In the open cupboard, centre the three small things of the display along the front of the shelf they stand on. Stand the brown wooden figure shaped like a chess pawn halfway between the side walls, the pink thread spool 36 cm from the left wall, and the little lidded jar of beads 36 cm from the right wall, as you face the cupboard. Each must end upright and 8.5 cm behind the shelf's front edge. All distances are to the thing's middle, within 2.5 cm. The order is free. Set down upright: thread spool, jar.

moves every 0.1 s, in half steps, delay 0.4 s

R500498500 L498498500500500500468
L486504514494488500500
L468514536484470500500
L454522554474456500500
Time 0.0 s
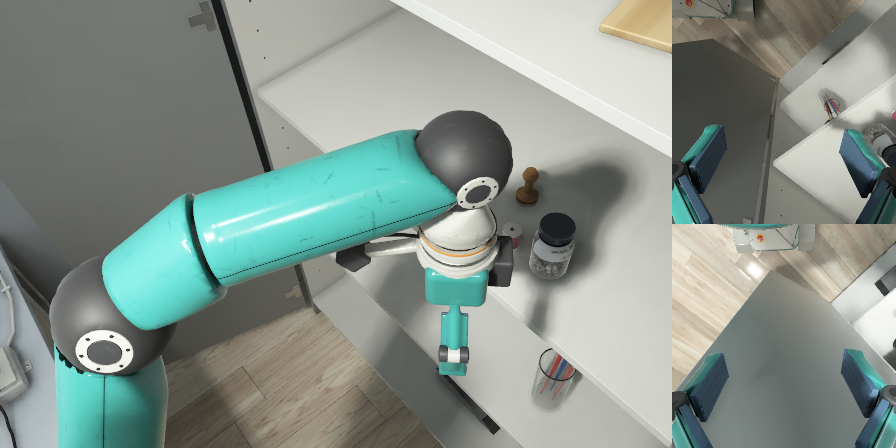C550 R494625234500600500514500599096e443597193 L513641328500600500514500599096e445598311

L452524558470450500500
L460524556470446500500
L468524552470446502500
L476524550470446504500
L484524548470446506500
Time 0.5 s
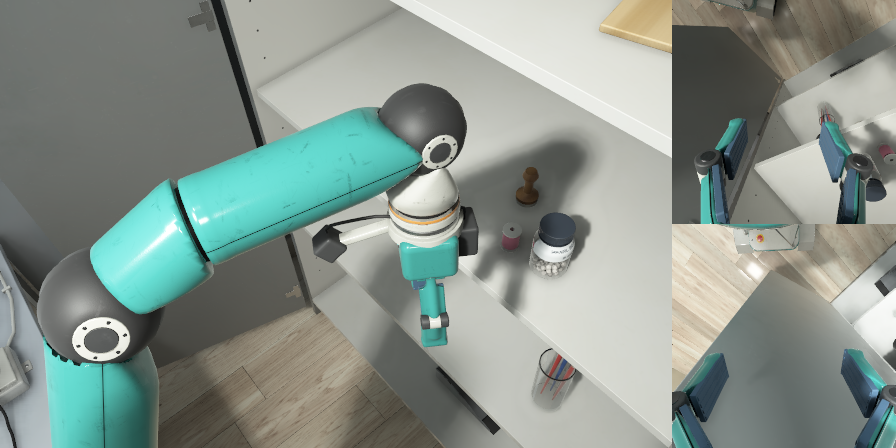C550 R494625234500600500514500599096e443597193 L506645337501599486490514598064e442598313

L492524548470446506500
L498524546468446506500
L506524544468446506500
L512524544468448506500
L518522542468448506500
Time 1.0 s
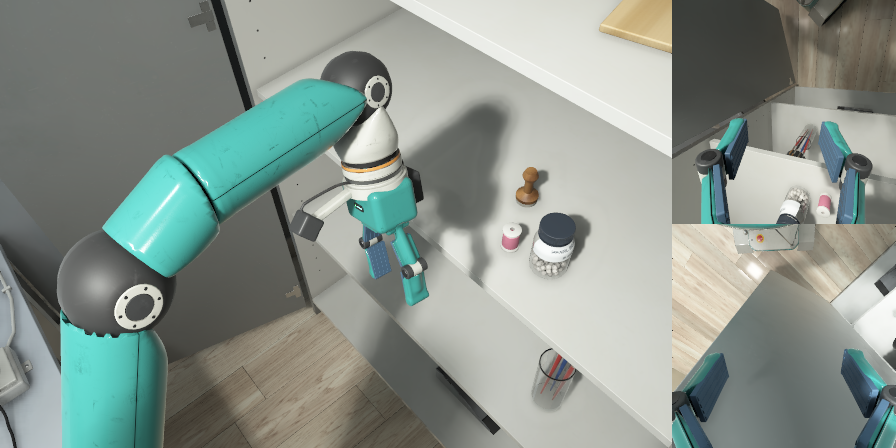C550 R494625234500600500514500599096e443597193 L499652350512591461444538573064e442601321

L524524542466448506500
L530524544466448506500
L534526546466448506500
L540526546464448506500
L544526546464450504500
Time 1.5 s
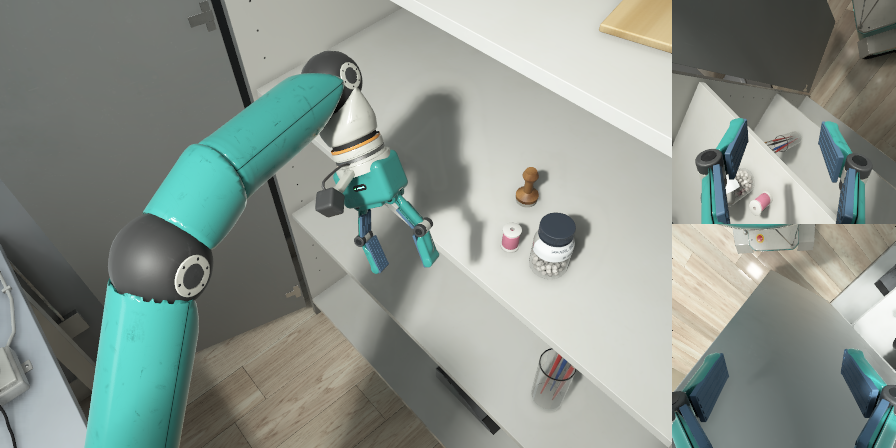C550 R494625234500600500514500599096e443597193 L503658362531578446416549523064e445611332

L548528548462450504500
L550530548460450504500
L554532550460450502500
L556534552460452502500
L558536554460452500500
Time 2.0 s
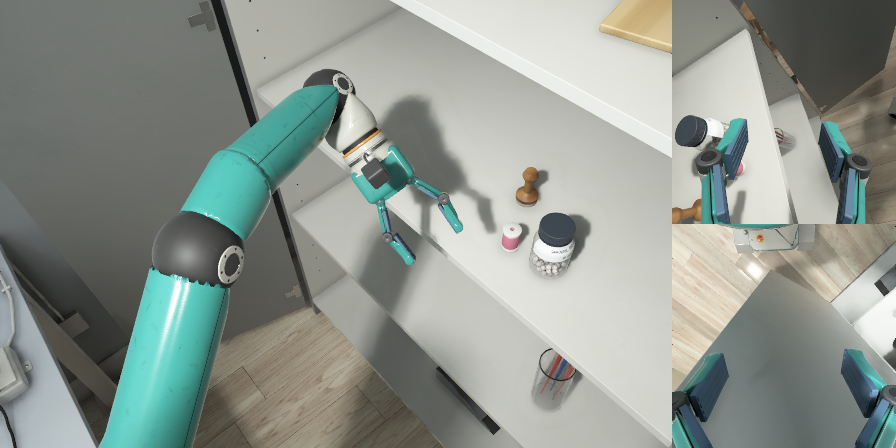C550 R494625234500600500514500599096e443597193 L513666375554561442416541466064e449624344

L560536554460452498500
R498498500 L554534548462458498500
L544528540470466498500
L528518526480478498500
L512504510
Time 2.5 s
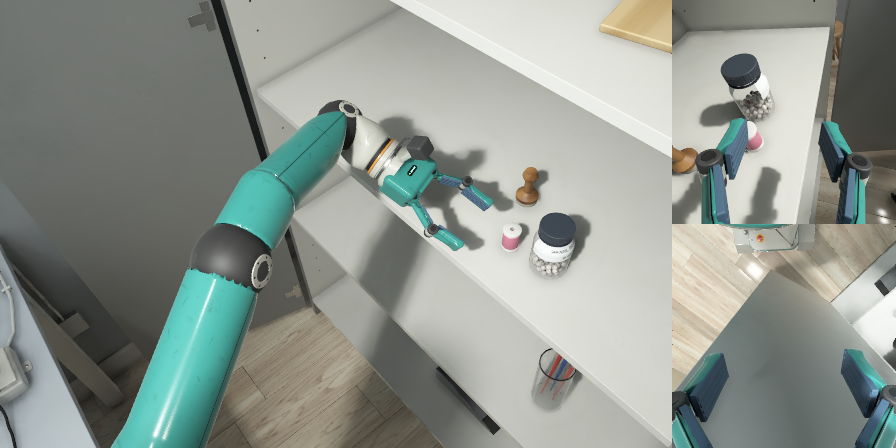C550 R494625234500600500514500599096e443597193 L527675387574544450437519424064e452640352

hold
L500496500
hold
hold
hold
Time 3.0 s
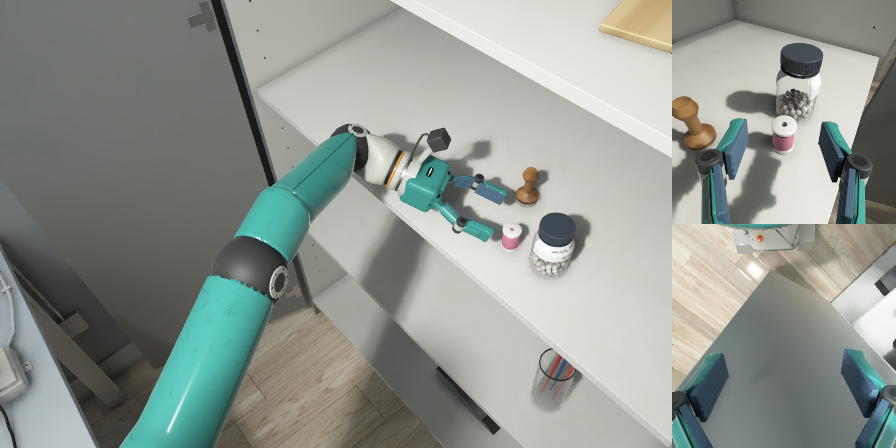C550 R494625234500600500514500599096e443597193 L536681396586532461459499409064e455650355

hold
L498494500
hold
hold
hold
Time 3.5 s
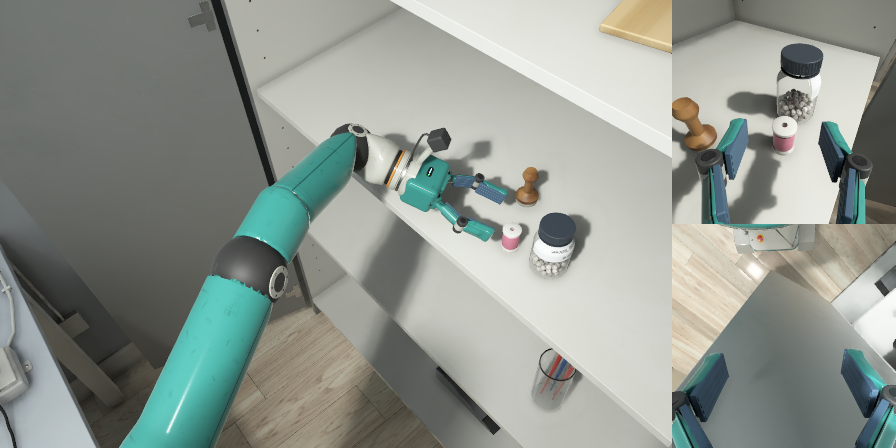C550 R494625234500600500514500599096e443597193 L537681396586533461459500409064e455650355

L512514494500500498500
L524530488498500494500
L528534486498500494500
L526530488498500496484
L520520490498500496500
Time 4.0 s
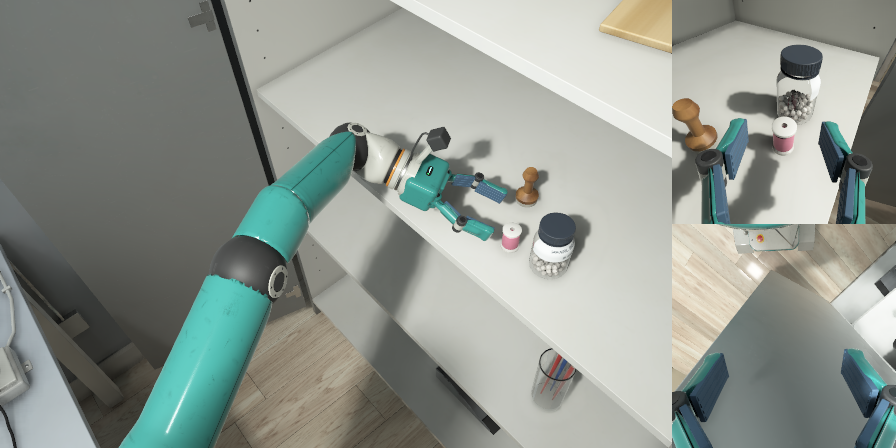C550 R494625234500600500514500599096e443597193 L537681396586533461459500409064e455649355

L514514492
L506508496
hold
hold
L498496500500498500460
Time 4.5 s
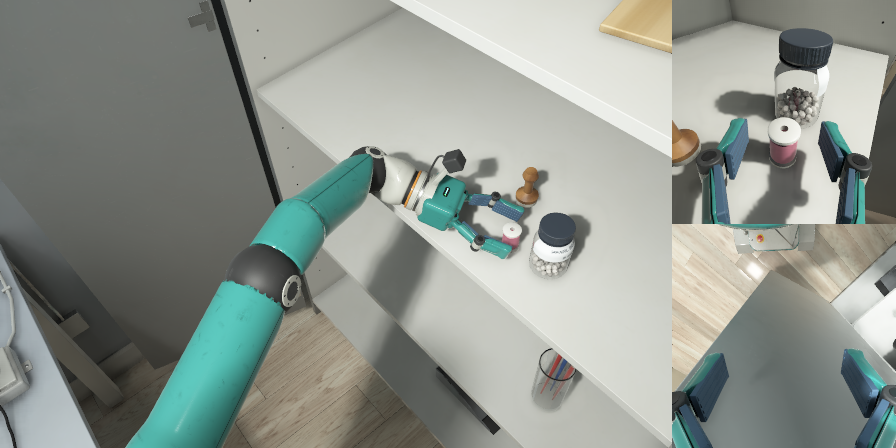C550 R494625234500600500514500599096e443597193 L543689392587528460459500409060e458654354

L500498500500498500460
L500496500500500498460
L500498500500502500469
L498498502500500500500
hold
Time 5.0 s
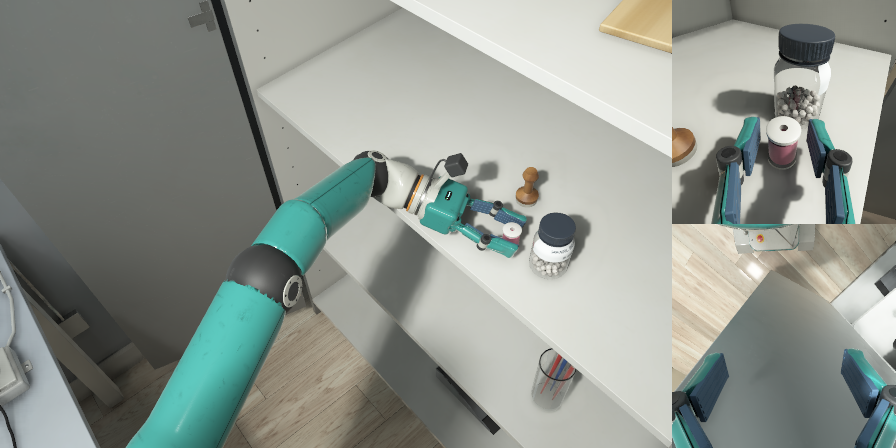C550 R494625234500600500514500599096e443597193 L544690392588528461460500409037e458654354

L498496500
L500488500
L500478500
L500470500
L500468500
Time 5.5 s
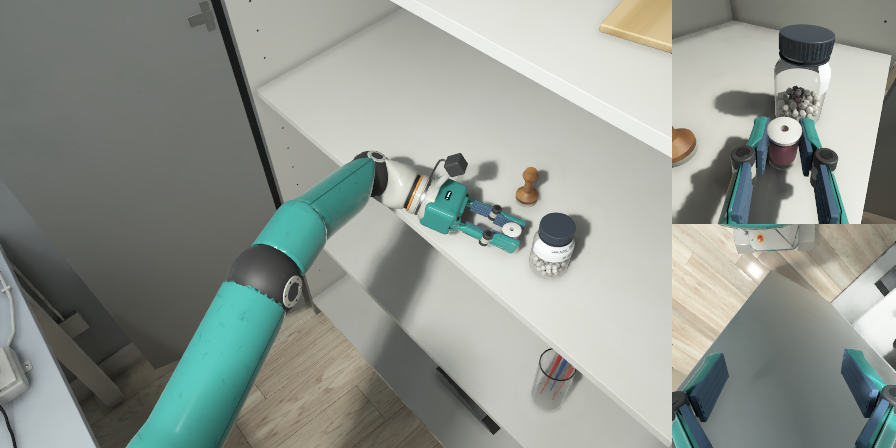C550 R494625234500600500514500599096e443597193 L544690392588528461459500409025e458654354

L500478500
hold
hold
L498498500
hold
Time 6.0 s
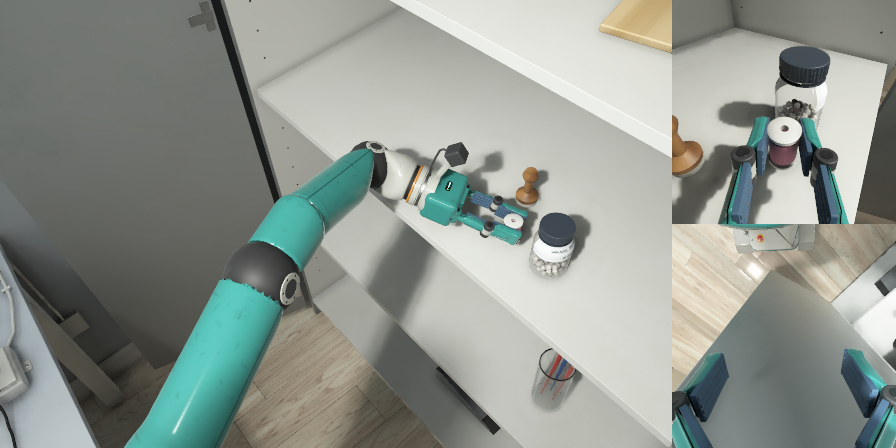C550 R494625234500600500514500599096e443597193 L544684392588528461459500409025e458652354

L496498502
L484498514500490500500
L468498526500480500500
L452496538500472500500
L442498546500468500500
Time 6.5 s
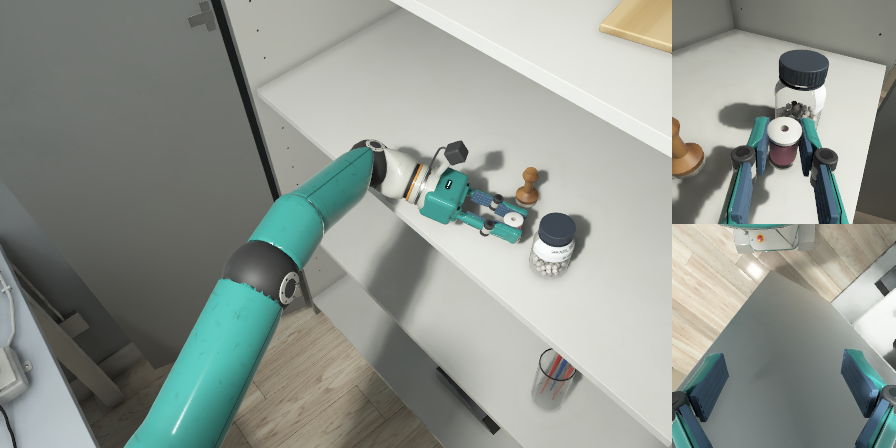C550 R494625234500600500514500599096e443597193 L544684392588527461459500409025e458651354

L440498550500464500500
L442498552500464502500
L444498552500464502500
L446498556500464500500
L450498560500464500500
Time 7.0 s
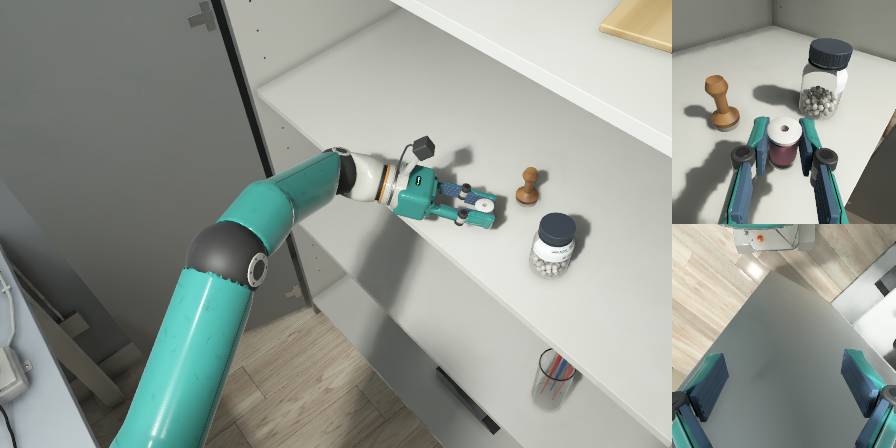C550 R494625234500600500514500599096e443597193 L533684401595527482481500402025e451640353

L456498562500464500500
L458498564500462500500
L462498566500462500500
L466498568500464500500
L470498566500466500500
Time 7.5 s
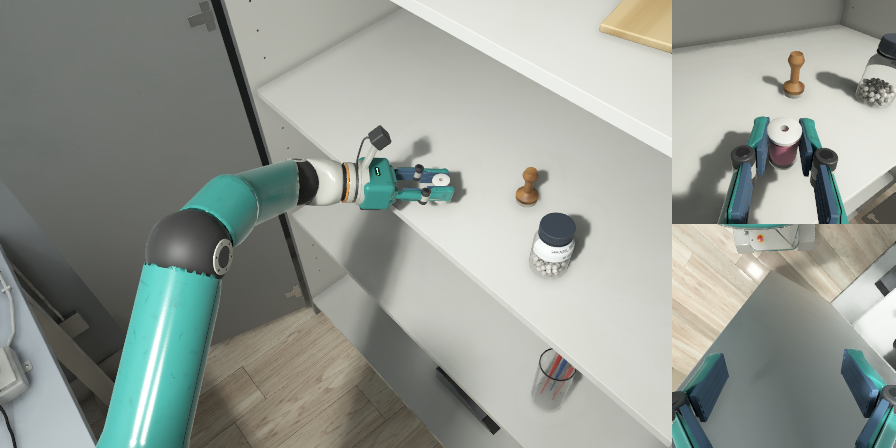C550 R494625234500600500514500599096e443597193 L519684417595527514515500401025e443631351

L474500560500468500500
L478502554500472500500
L482504548500476500500
L484508542500478500500
L486512534502482500500
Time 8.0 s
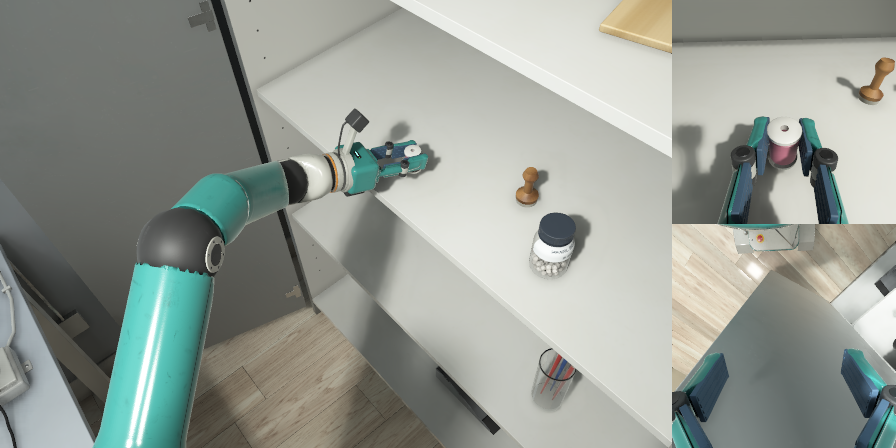C550 R494625234500600500514500599096e443597193 L510684433587527541543500410025e441630351

L490516526500488500500
L494516514500492500500
L498514504
L500508500
L500502500500500500538
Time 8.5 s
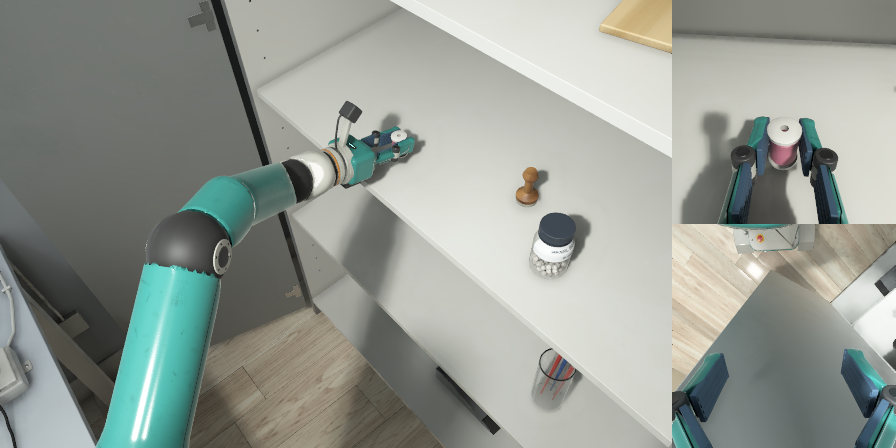C550 R494625234500600500514500599096e443597193 L505687446575527560562500422025e442633352

hold
hold
hold
hold
hold
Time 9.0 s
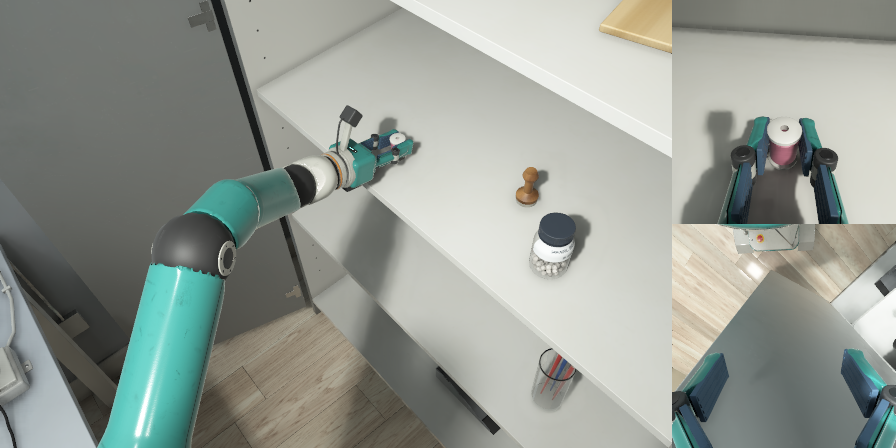C550 R494625234500600500514500599096e443597193 L505690447574527562564500423025e442636353

hold
hold
hold
hold
L482486486
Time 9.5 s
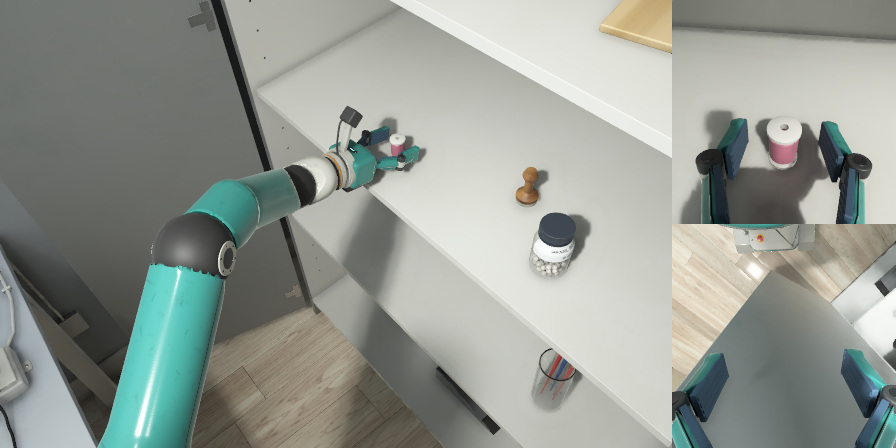C550 R494625234500600500514500599096e443597193 L505690447574528562564500423064e442636353

L466474470
L464462456500502500500
L478462450500504502500
L514468450498506502500
L552474450496508502500
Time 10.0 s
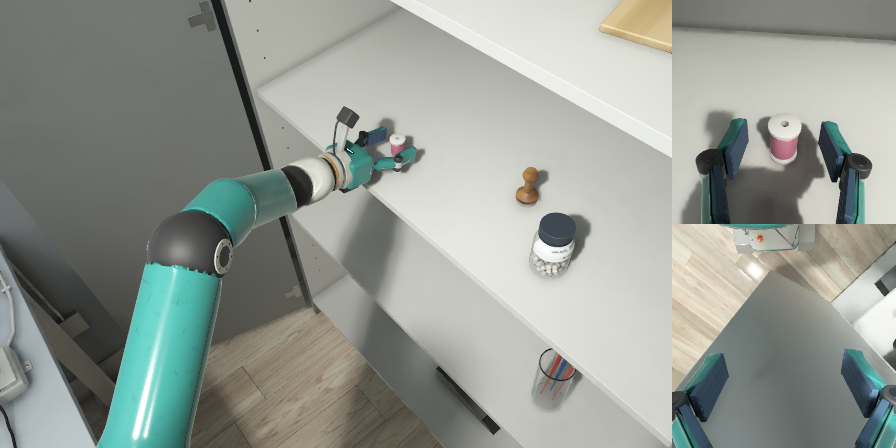C550 R494625234500600500514500599096e443597193 L502689445574528562564500423064e441634353

L576480452496510504500
L586482452496510506500
L590480454496510504500
L590478452498512504500
L588482452498512504500
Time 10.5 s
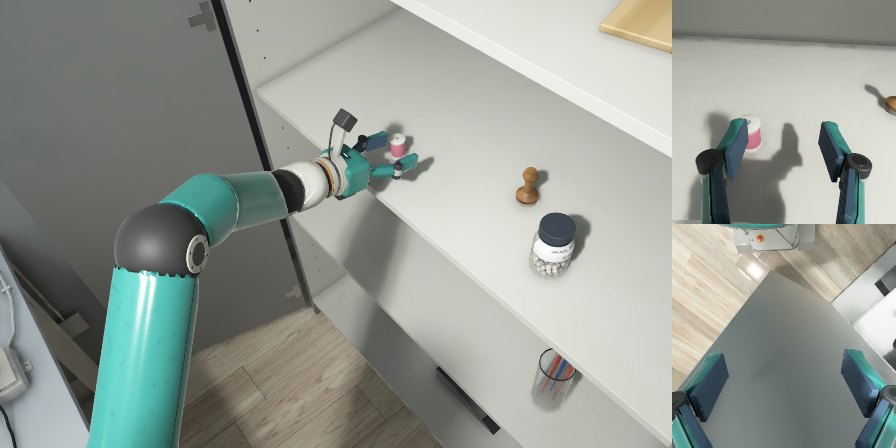C550 R494625234500600500514500599096e443597193 L505681432576529558561500420064e440621345

L588482454498510504500
L588482454496510504500
L584486458496510504500
L570496472498508502500
L550506486500506502500
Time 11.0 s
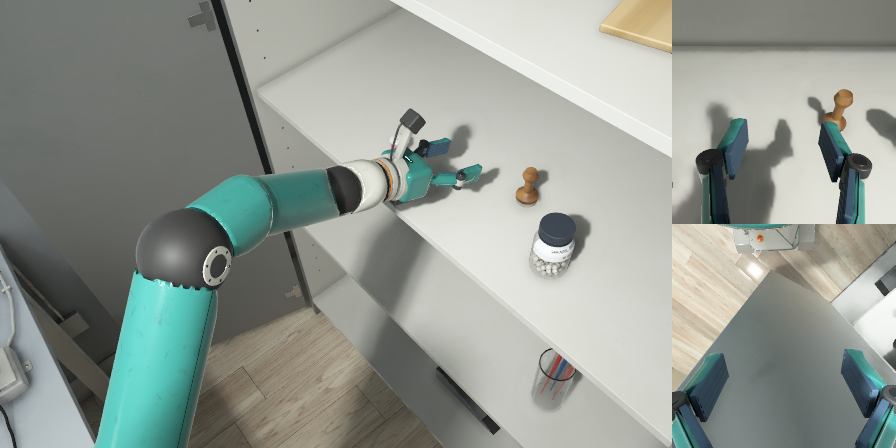C550 R494625234500600500514500599096e443597193 L530676419580534549552500415064e447619340

L526506496
hold
hold
hold
L512514508
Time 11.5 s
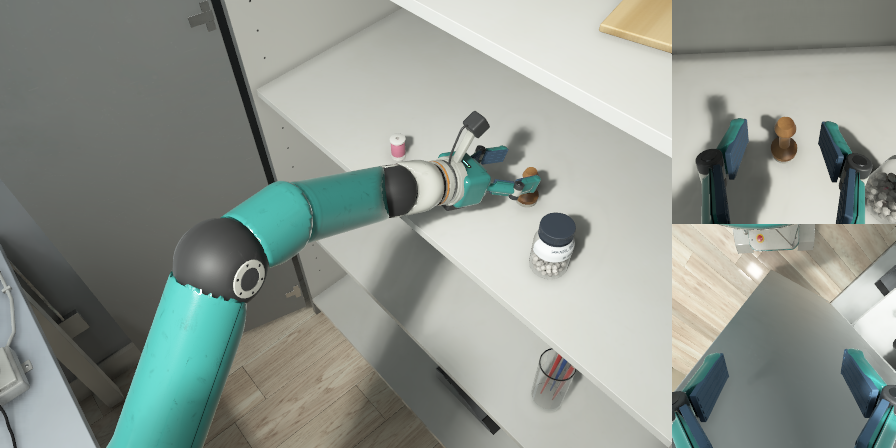C550 R494625234500600500514500599096e443597193 L548675411582538543546500411064e456622338

L526528516
L530534516498498500500
L526528516498498500481
L522520512
L516514508
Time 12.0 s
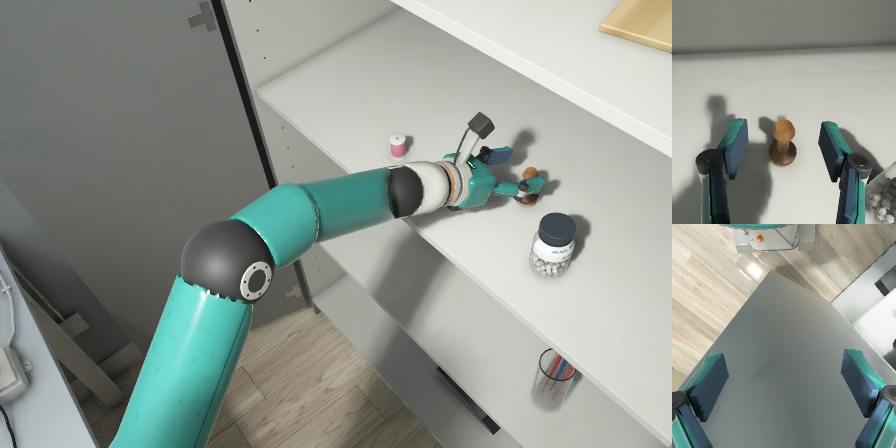C550 R493625234500600500514500599096e443597193 L549676412582537543546500411064e457624339

L508506504
hold
hold
L498498500500500498460
L498498502500500500460
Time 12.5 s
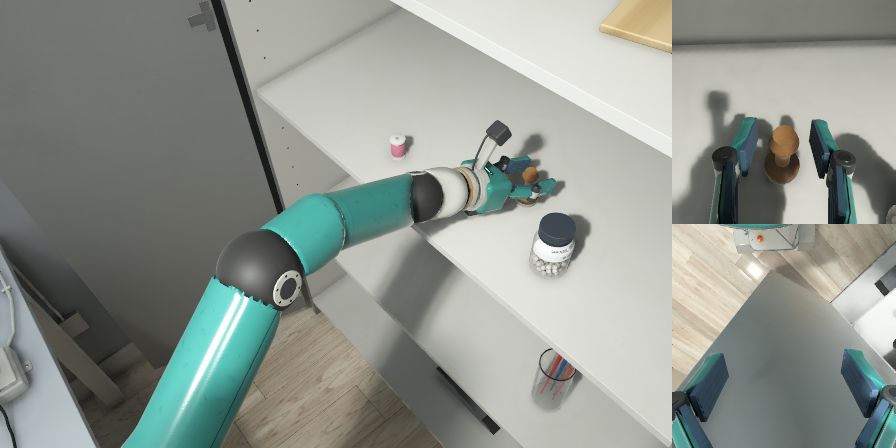C550 R494625234500600500514500599096e443597193 L556685415582538543547500412044e463633342

L498498502500500500460
hold
hold
hold
L500496500
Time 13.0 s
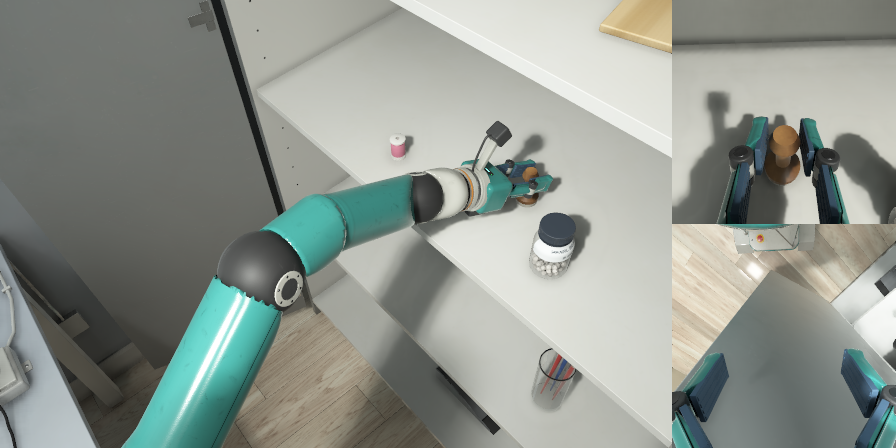C550 R494625234500600500514500599096e443597193 L556685416582538543547500412023e463633343

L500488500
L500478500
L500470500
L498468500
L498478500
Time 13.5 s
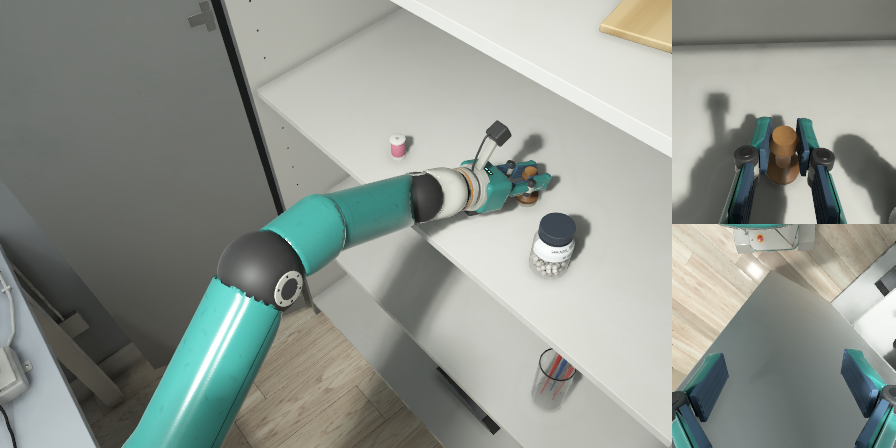C550 R494625234500600500514500599096e443597193 L556684416582538543547499412021e463633343

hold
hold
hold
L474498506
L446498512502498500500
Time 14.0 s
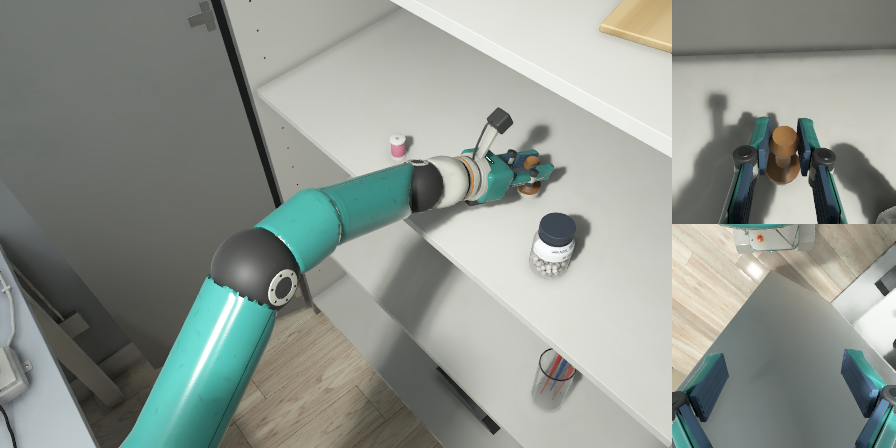C550 R494625234500600500514500599096e443597193 L556679416582538543547499412023e462631342

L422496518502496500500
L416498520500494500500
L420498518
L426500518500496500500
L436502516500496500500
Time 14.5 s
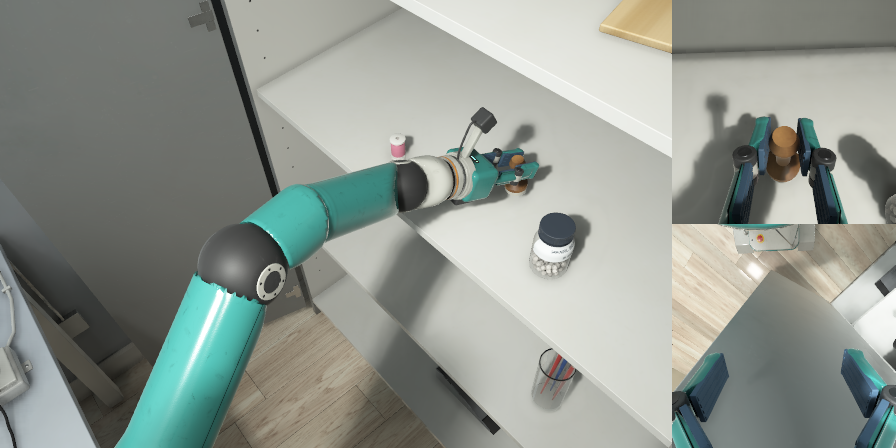C550 R494625234500600500514500599096e443597193 L551679417582537544548500412023e459629342

L446506512500496500500
L462516508
L474522508500498502500
L488520504
L496514502
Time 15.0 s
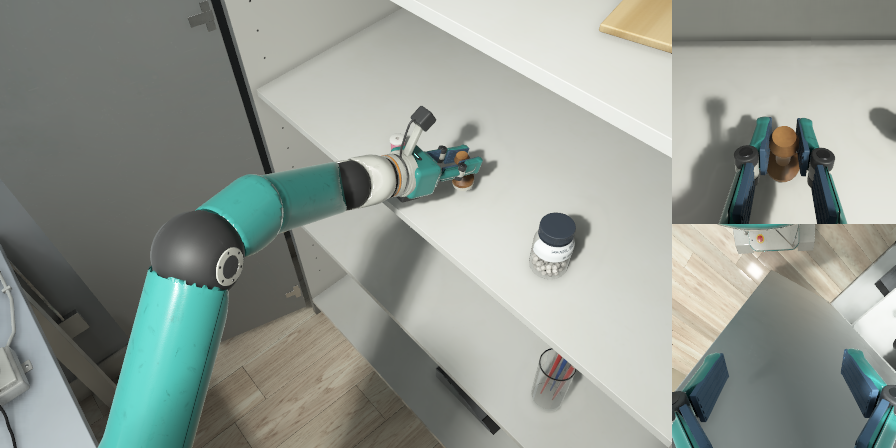C550 R493625234500600500514500599096e443597193 L529679422580537548552500414022e449622342

L500508500
L500504500500500500540
L500500500500500500540
L500500500500500500540
L500498500500500500533
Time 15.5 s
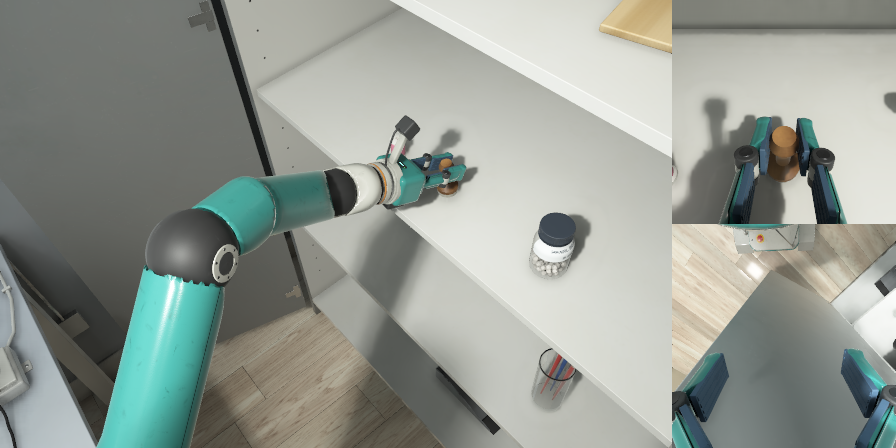C550 R494625234500600500514500599096e443597193 L524684424579538549553501415022e447623343

hold
hold
hold
hold
L478484486
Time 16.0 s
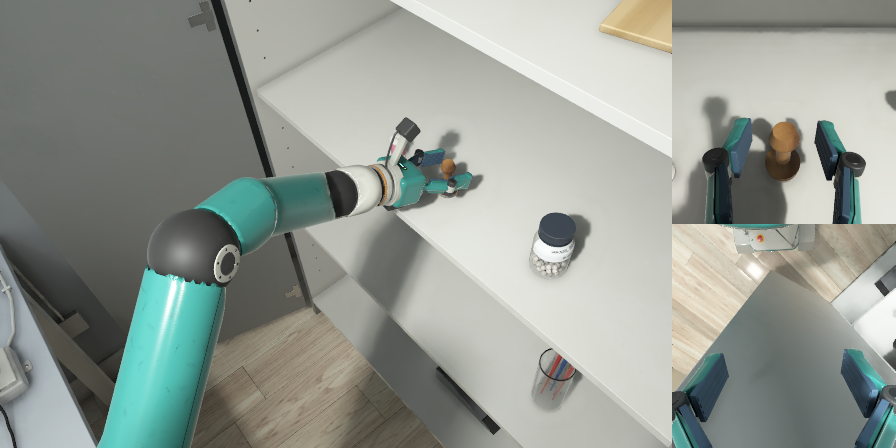C550 R494625234500600500514500599096e443597193 L525685424579538549553501415063e448623344

L458472472498500498500
L452462456
L464462446500504500526
L500466436500508502500
L536472428498510504500
L560476424496512504500
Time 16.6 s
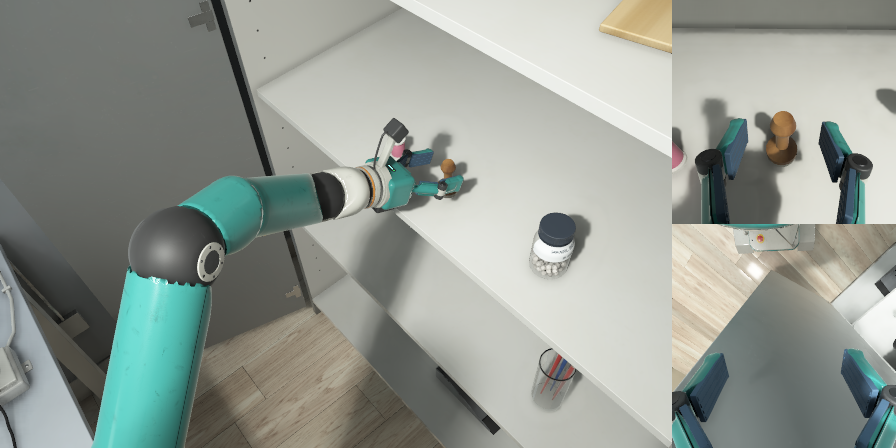C550 R494625234500600500514500599096e443597193 L520682421579537549553500415064e445619341

L570478422498514504500
L572480422498514504500
L572478422498512504500
L570480424498512504500
L568484430498512504500
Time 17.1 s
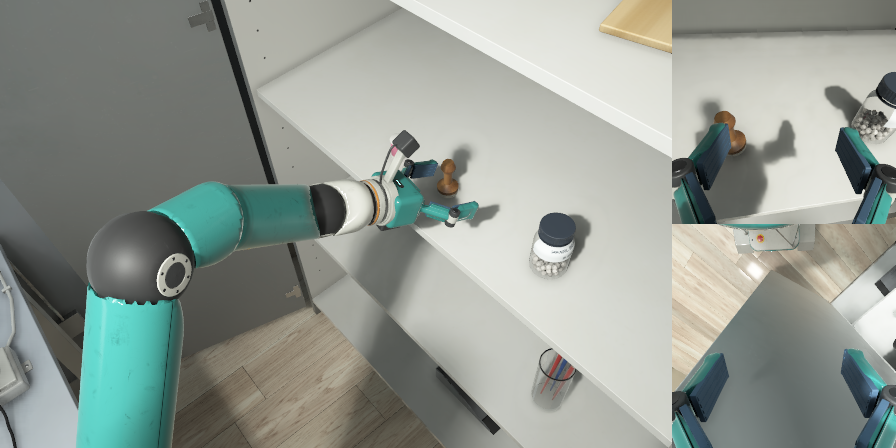C550 R494625234500600500514500599096e443597193 L525674401582540542546500411090e442608331

L558494450498510502500
L546506470
L526506488500504500500
hold
hold
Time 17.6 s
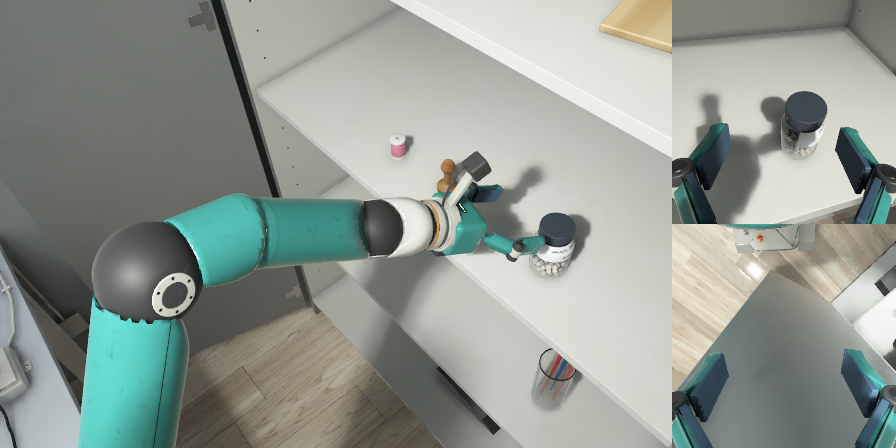C550 R494625234500600500514500599096e443597193 L544669381584543533536500407090e446606325

hold
L514526506
L530552512
L536562516
L532556514500500500486
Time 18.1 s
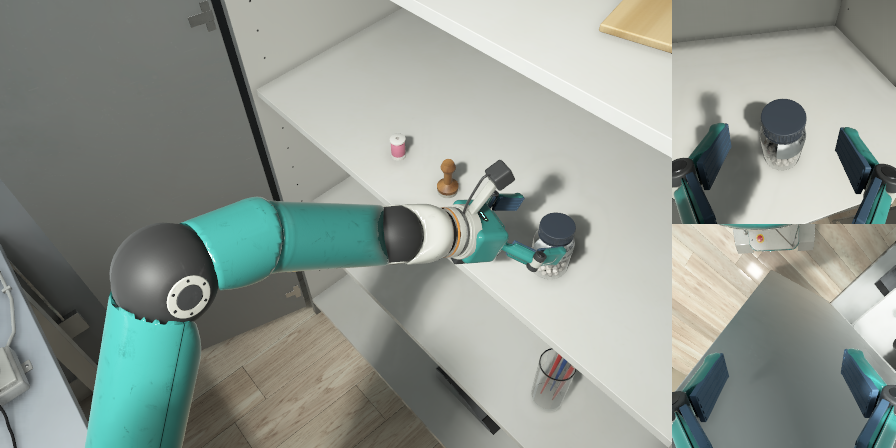C550 R493625234500600500514500599096e443597193 L548670379585544530534500406090e449607326

L524544510
L516530506
L508514504
hold
hold
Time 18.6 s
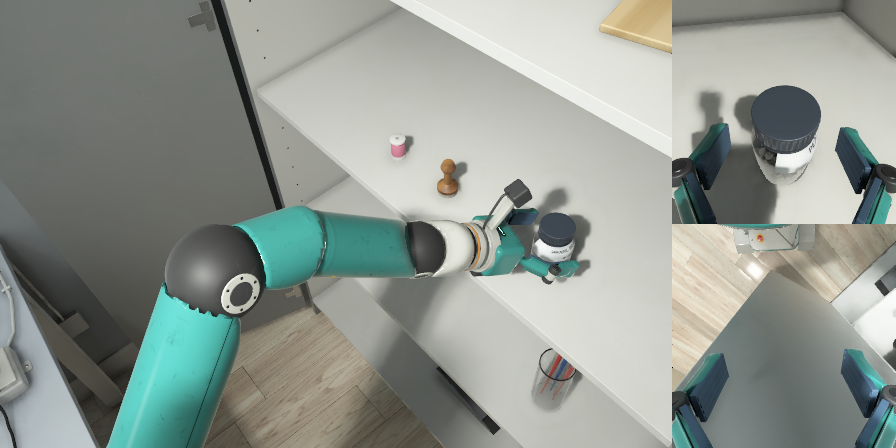C550 R494625234500600500514500599096e443597193 L556684382585544530534500406089e457615331

L498496500500500500460
L500496500500500500460
L500496500500500500460
L498496500500500500460
L498498500500500500490
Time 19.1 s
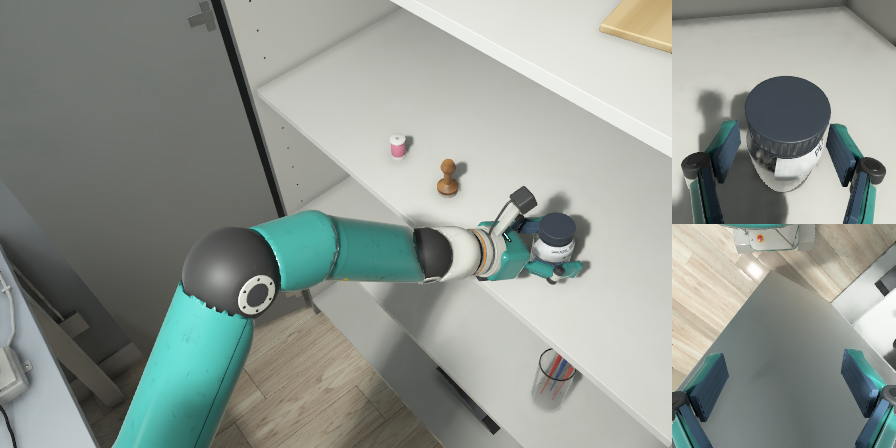C550 R494625234500600500514500599096e443597193 L558687382585544530534500406075e460619333

L498498500500500500490
L500496500500500500490
L500488500
L500478500
L498470500
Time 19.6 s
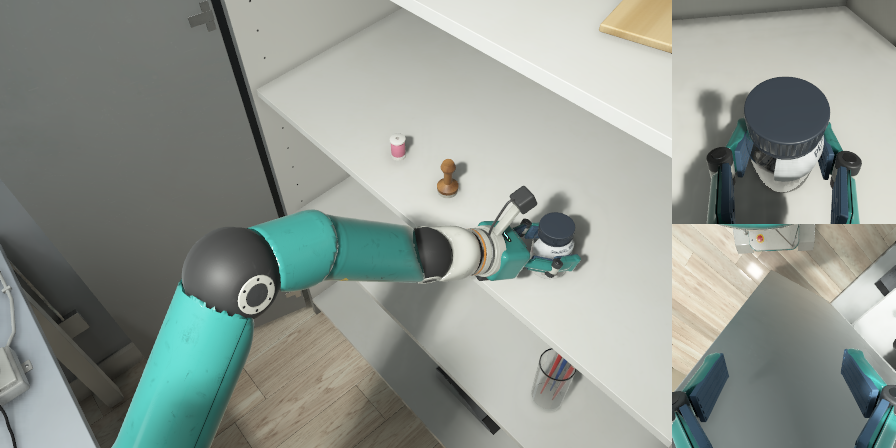C550 R494625234500600500514500599096e443597193 L558687382585544530534500406053e460619333

L498468500
L500476500
hold
hold
hold
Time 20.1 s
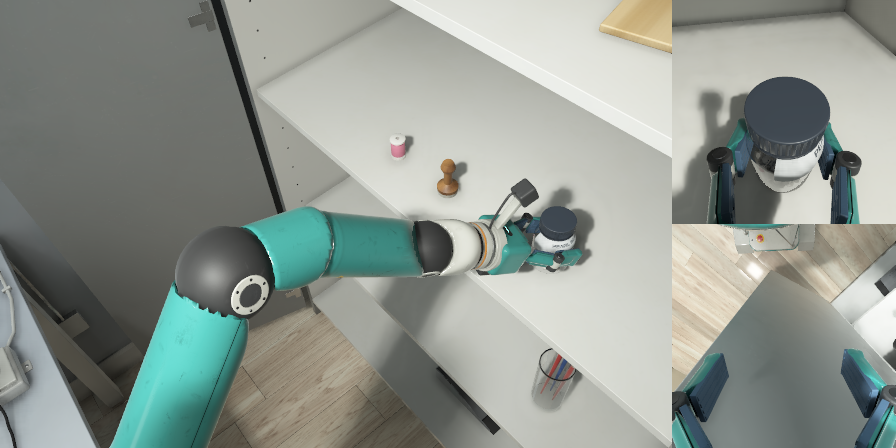C550 R494625234500600500514500599096e443597193 L558683382585544530534500406052e459617332

L480498520500494500500
L462498540500490500500
L452498550500488498500
L452498554500486500500
L456500550500488500500
L464504540500490500500
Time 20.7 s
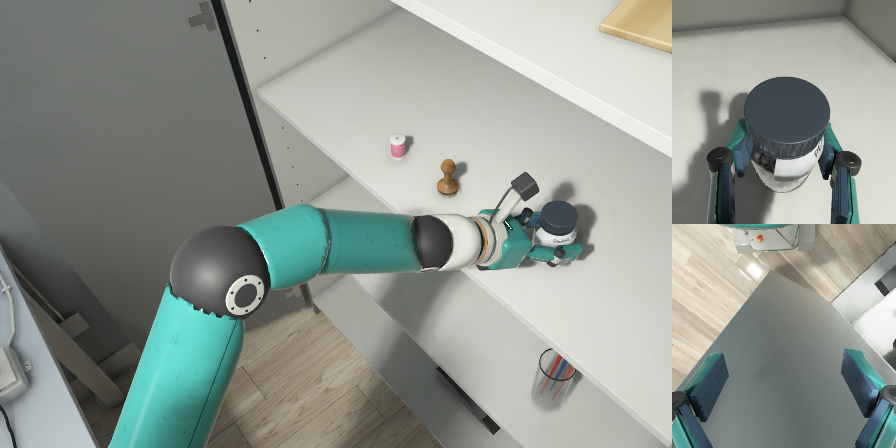C550 R494625234500600500514500599096e443597193 L557681384584544532535500407052e458616331

L474514528500492500500
L484522518
L492520508500498500500
L496514504
L498508500
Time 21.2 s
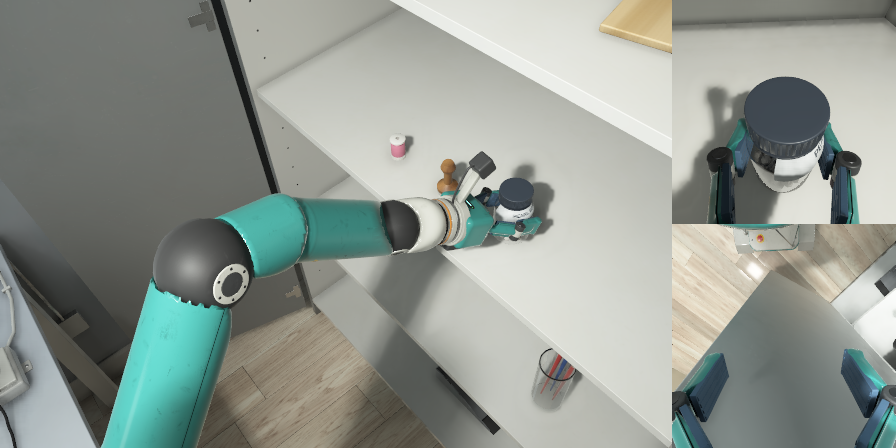C550 R494625234500600500514500599096e443597193 L545682397580544540545500411052e454616334

L500504500500500500537
hold
hold
hold
hold
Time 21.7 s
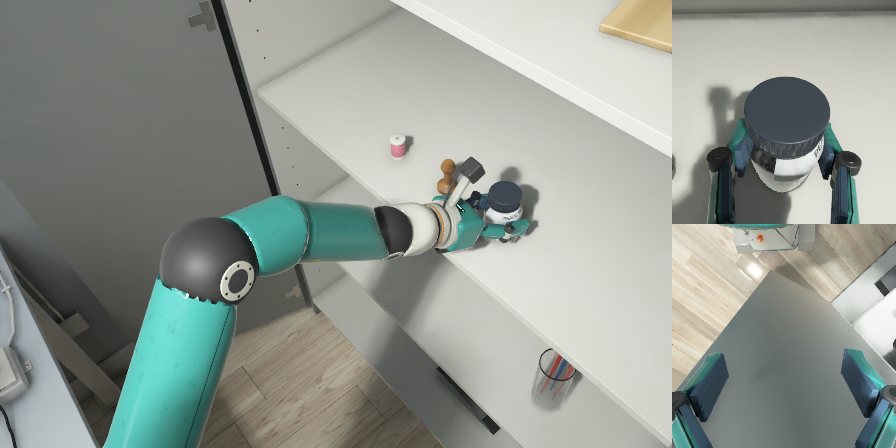C550 R494625234500600500514500599096e443597193 L543687399579544542547500412052e454618336

hold
hold
hold
L480488488
L458476478
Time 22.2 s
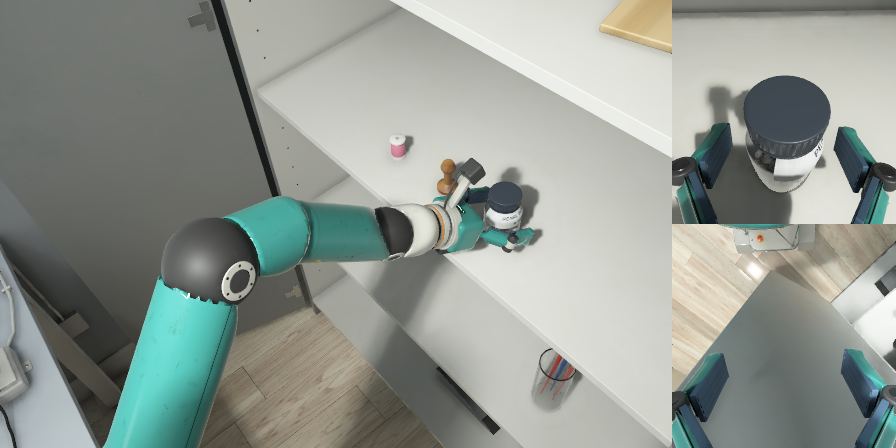C550 R494625234500600500514500599096e443597193 L543687399579544542547500412088e454618336

L438466468
L428462460
L422460458
L422458458
L422458458
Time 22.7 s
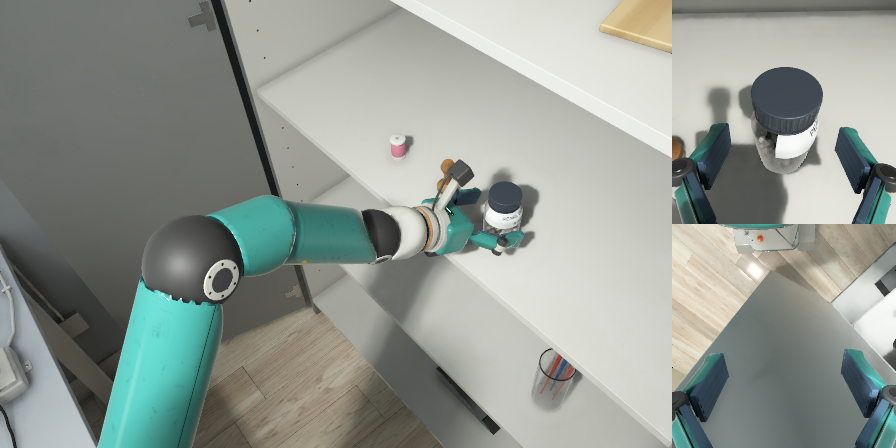C550 R494625234500600500514500599096e443597193 L537684396579544542547500412090e451615334

L426460458
L438468466
L454476474
L476486486
hold
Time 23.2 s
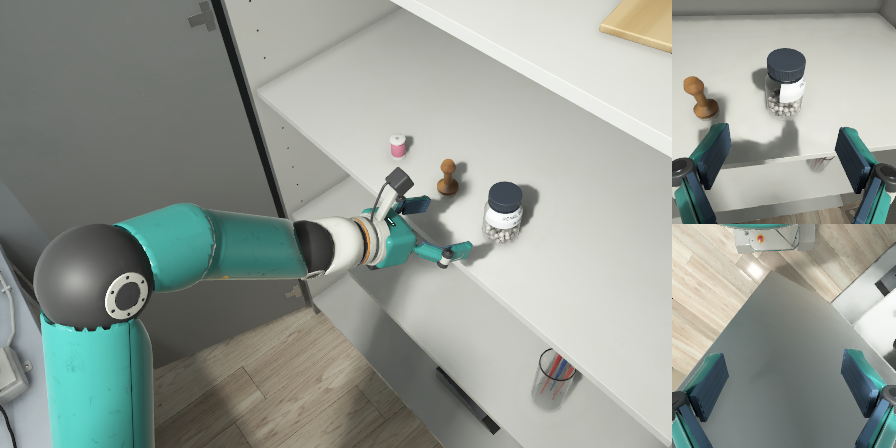C550 R494625234500600500514500599096e443597193 L516674385579543543547500412090e436601322

hold
hold
hold
hold
hold
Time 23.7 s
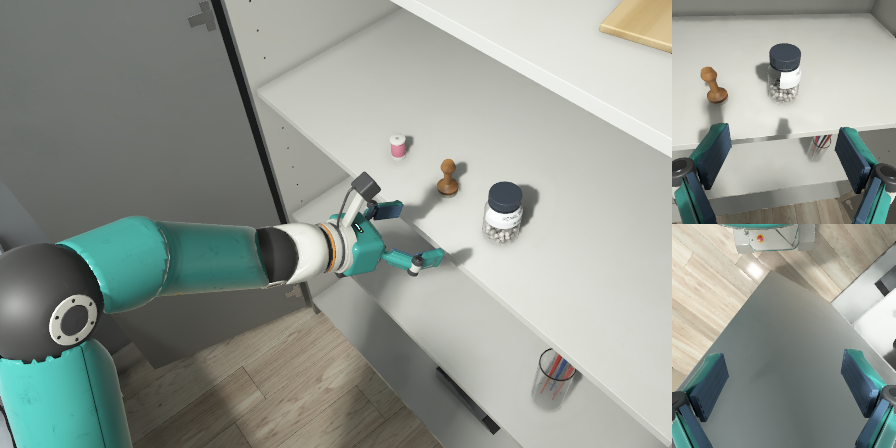C550 R494625234500600500514500599096e443597193 L508670381579544542547500412090e430596313

hold
hold
hold
hold
hold
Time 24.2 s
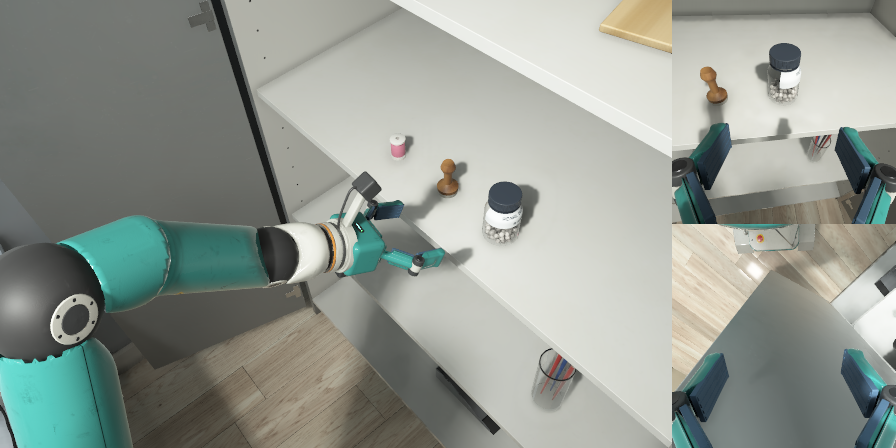C550 R494625234500600500514500599096e443597193 L508670381579544542547500412090e430596314

hold
hold
hold
hold
hold
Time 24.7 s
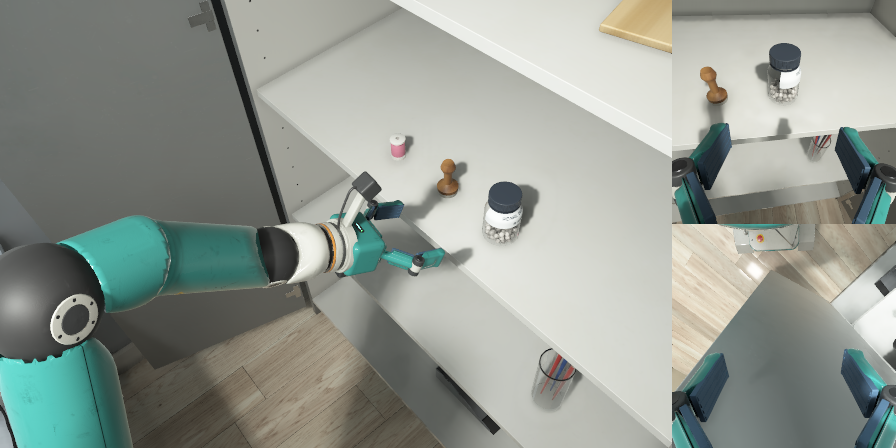C550 R494625234500600500514500599096e443597193 L508670381579544542547500412090e430596314

done
